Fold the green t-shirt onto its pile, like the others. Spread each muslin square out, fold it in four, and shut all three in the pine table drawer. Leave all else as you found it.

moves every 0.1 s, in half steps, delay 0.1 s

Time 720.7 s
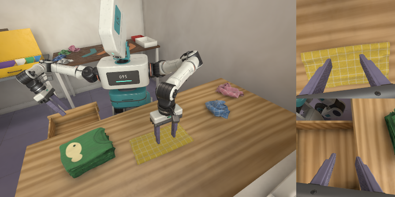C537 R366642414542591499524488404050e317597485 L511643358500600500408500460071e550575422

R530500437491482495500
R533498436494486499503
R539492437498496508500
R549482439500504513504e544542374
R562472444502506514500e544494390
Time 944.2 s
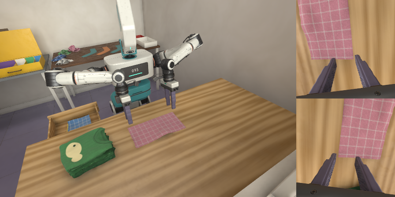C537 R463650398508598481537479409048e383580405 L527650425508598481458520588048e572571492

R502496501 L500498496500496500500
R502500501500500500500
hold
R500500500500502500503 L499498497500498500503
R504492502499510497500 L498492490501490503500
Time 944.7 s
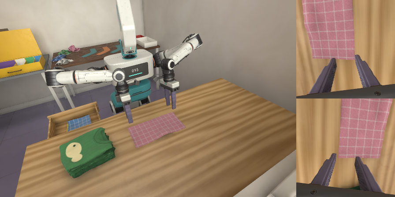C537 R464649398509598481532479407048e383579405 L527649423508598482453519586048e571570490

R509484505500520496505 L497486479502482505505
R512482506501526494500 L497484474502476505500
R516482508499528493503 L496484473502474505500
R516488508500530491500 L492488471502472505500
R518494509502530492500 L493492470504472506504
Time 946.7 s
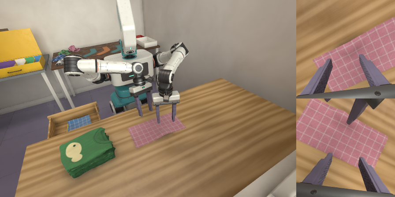C537 R488646408513595471423491437071e408567408 L514646389502600496401501490069e542575462

R525516499502522492500 L483518476499474502500
R524518497500522491500 L485520477499476502500
R522516496500520491500 L487520478500476500503
R522516496501518494500 L486518479500478500500
R520514497501516494500 L486518484499480502500
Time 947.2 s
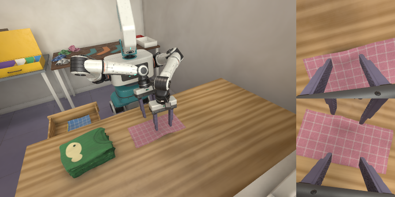C537 R495650408514594469411498454070e415567409 L510651382502600497406501466070e534581456

R512510499500510496500 L494510490
hold
R500500500 L498500499500500500500
hold
hold
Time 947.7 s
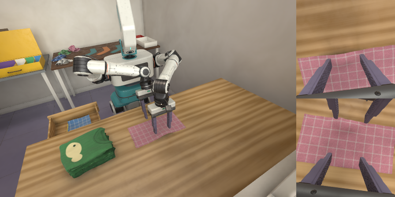C537 R497652407514594469408500460070e418568409 L509653380501600497409500459072e531583454

hold
R500512500498500499500 L497512505502500501500
R499524502496500498500e508498502 L495524511
R500530504496500498500 L494530512504500502500
R500528504496500498500 L494528512
R498528504496500498500 L495528511502500501500
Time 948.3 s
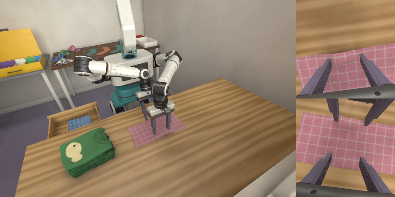C537 R497656408515593467408500460070e420567409 L508657382501600498409500459072e532584454

R498524504496500498500 L495526509502500501500
R501520503 L497522505
R500518500 L499518502
R500514500 L500514500
R500510500 L500510500
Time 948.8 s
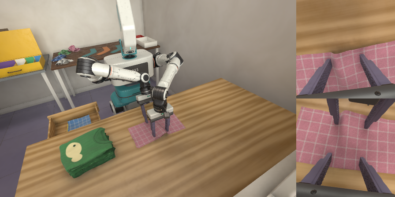C537 R497663408516592465408500460070e422569408 L507664384500600500409500459072e534586454

R500506500 L500508500
R500504500
hold
hold
hold
R498502499500500500496 L498504499502500501494
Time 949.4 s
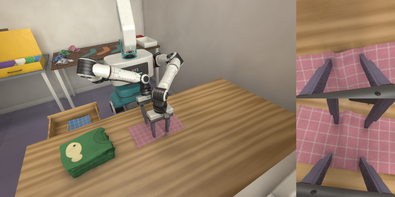C537 R497664409516592465408500460070e423570408 L507665384500600499409500459072e534586454

R496502498500500500490 L496504498502500501490
R496502498 L494504499500500500490
R496502498500500500490 L494504499500500500490
R496502498500500500494 L496504498500500500490
R496502496500500500490 L496504498499500502490
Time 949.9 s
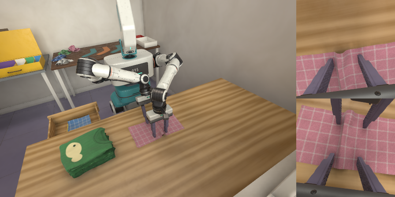C537 R496664408516592464408500460054e422570408 L506665384501600500409501459062e533587453

R496502496 L495504497499500502490
R496502498500500500495 L495504497502500501490
R496502498 L494504499502500501490
R496502498500500500494 L494504499500500500490
R496502498 L495504497500502500490
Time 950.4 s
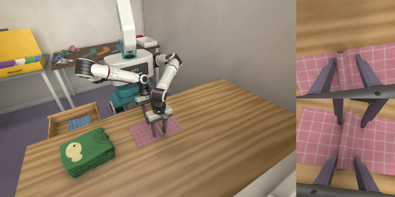C537 R495664408516592464408500460037e421570407 L505665384500600500409500459052e532587453

R496502498502500501494 L495504497499502502490
R495502497 L495504497
R496502498500500500494 L495504497500500500490
R496502498 L494504499502500501490
R496502498500500500493 L494504499502500501490
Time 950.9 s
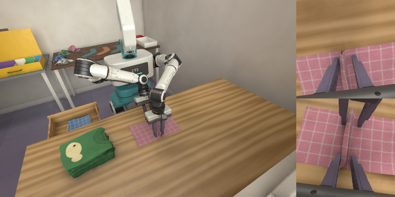C537 R494664407516592465409500459026e420570407 L504665383501600500408500460033e531588453

R496502496 L495504497500500500490
R496502496500500500494 L495504497500500500490
R496502498
R496502498500500500493 L495504497499500502493
R496502498500500500493 L493504496499500502493
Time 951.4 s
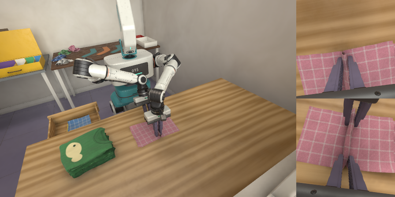C537 R493664407516592464409500460007e419570407 L503665383500600500409500460006e530588452

R495502497 L495504497
hold
L496504498
R500502500501500503490
hold
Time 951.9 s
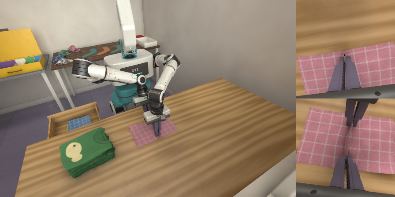C537 R492664406516592464409500460003e418570407 L502665382500600500409500460005e529588452

R500502500500500500500
hold
hold
R500490500 L500492500
R499476502 L500478500
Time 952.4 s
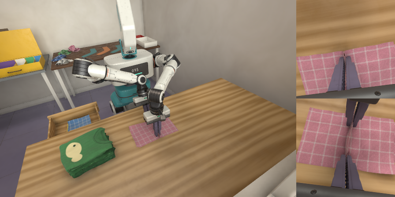C537 R492664406516592464409500460003e418570407 L502665382500600500409500460004e529588452

R499462502 L500462500
R500454500e487478513 L500454500
R502452501 L499452502
R501454503 L499454502
R499460502 L500462500
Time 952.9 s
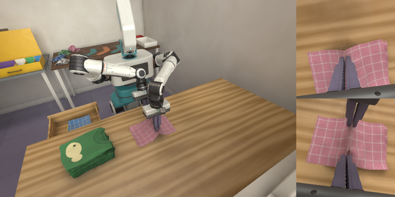C537 R492653407516592464409500460003e414566409 L502654383500600500409500459004e529584453

R500470500 L498470499
R500484500 L500482500
R500494500
hold
hold
R500490500 L500492500
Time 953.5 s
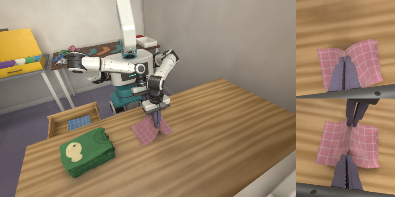C537 R492647407516592464409500460003e412564410 L502649383500600500409500460004e527582454

R499480502499498502500 L499482502500498500500
R498476504 L499474502499496502500e496484507
R498476504499498502500 L501474503
R497472501498496504500 L501472503499496502500
R498470499500494504500 L504470502498496504500
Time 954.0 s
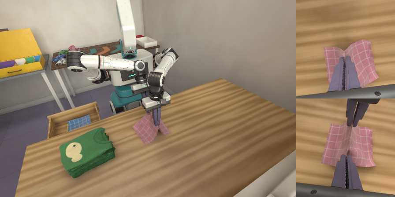C537 R492643407515592464409499458003e411562412 L502644383499600499409499458004e526580455

R498470499501494503500 L504470502498494504500
R497470501498494504500 L503470504498492504500
R497468501498492504500 L503468504498492504500
R498466499498490504500 L505468503498492504500
R496468498498490504500 L505468503500490504500
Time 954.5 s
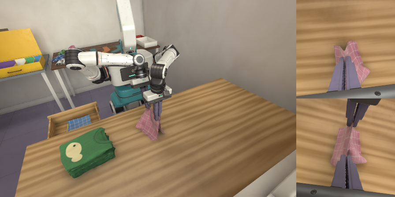C537 R491634407515592464412495453003e410560413 L503635384496600497412495452004e528576457

R496470498497488505500 L507468504500488504500
R498470499497488505500e493490510 L507470504497486505500
R499472497496486504500e493490510 L507472504496486504500
R498472495496484504500 L509472505496484504500
R496472494497480505500 L513472505497480505500
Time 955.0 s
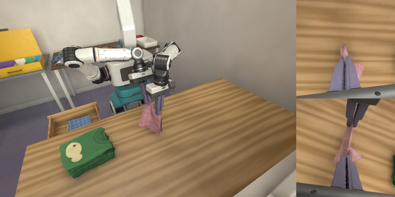C537 R491626407515592463418491443003e407558415 L505627385492600495419490443004e531572460

R500472491496476507500 L516472504496476507500
R501474489495474506500 L519472503495474506500
R502476487493472505500 L522474505495472506500
R502476483493470505500 L522476505495470506500
R505478482493468505500 L522478505493468505500
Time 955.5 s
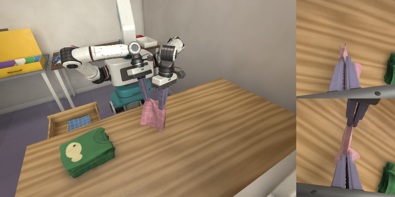C537 R491618404519591463434484427003e404559414 L509619386488599488434483426004e537567465

R505480482493468505500 L521480504493468505500
R505480480493468505500 L521482504493470505500
R506482479493470505500 L521482504494470504500e511474530
R508486479492472503500 L521484504494470504500e508476529
R507488481492472503500 L517486502494472504500e510482525
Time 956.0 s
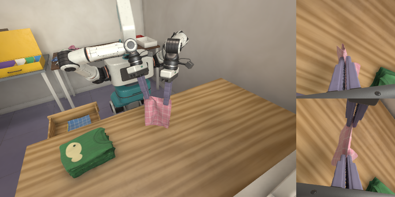C537 R492613399525590464460476412003e401562412 L515614387489597478460475412004e543561473

R509488478492474503500 L518488500495474502500
R510488476493474501500 L519488498493474501500
R510490476495474502500 L517490497493476501500
R513490475495476502500 L516490495493476501500
R514490473493478501500 L516492495495476502500
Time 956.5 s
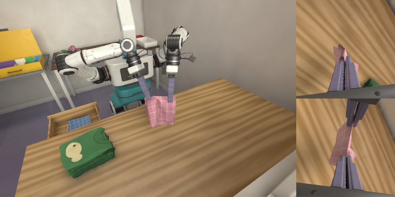C537 R494609393532588465484469406003e399565410 L520610387493595469483469407004e545556479

R514492473494478499500 L516492495496478500500
R513492475494478499500 L516492495494478499500
R513494475494478499500 L514494494494478499500
R513494475494480499500e500508496 L513494493496480500500
R513496475496480500500e502506496 L513494491496482500500
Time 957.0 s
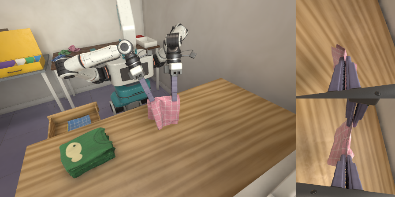C537 R498607386539586468504464407003e399569407 L524608385500593463504463407004e544553482

R514498476496482500500 L513496491496482500500
R514498478496484500500 L513496493496482500500
R514496478495484497500 L511498492496484498500
R513498479496486498500 L508498493496486498500
R510500480496488498500 L508500493496488498500e502502496
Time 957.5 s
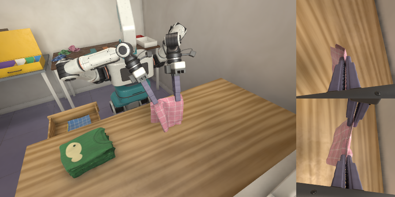C537 R502606379545585471519460411003e400571405 L527607383507591460519460411004e542552482

R510500485496488500500 L509500496498488499500e507506495
R505500491 L506500496
R502500496500498500500 L501500498498498499500
hold
hold
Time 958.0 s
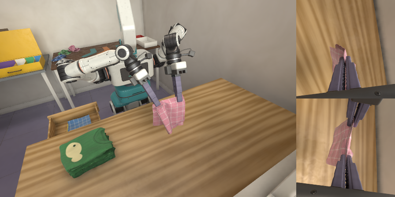C537 R504606376547584473526458413003e401573404 L529607382511591459526458413004e542553482

hold
hold
hold
hold
hold
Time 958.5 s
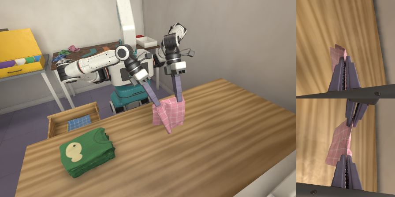C537 R504606376547584473526458413003e401573404 L529607382511590459526457413004e542553482

hold
hold
hold
hold
hold
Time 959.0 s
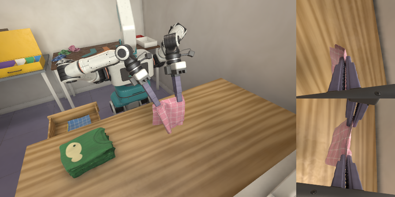C537 R504606376547584473526458413003e401573404 L529607382511590459526457413004e542553482

hold
hold
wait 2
B500500498
B500500492
B500500485
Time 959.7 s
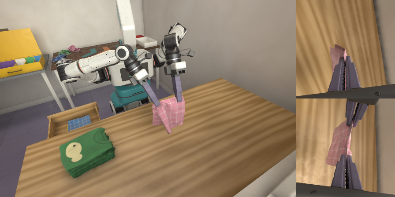C537 R504606376547584473526458413003e401573404 L529607382511590459526457413004e542553482

B500500477
R497500501 L498500499 B500500469
B500500462
R498498499 L498500499 B500500455
R498498499 B500500449
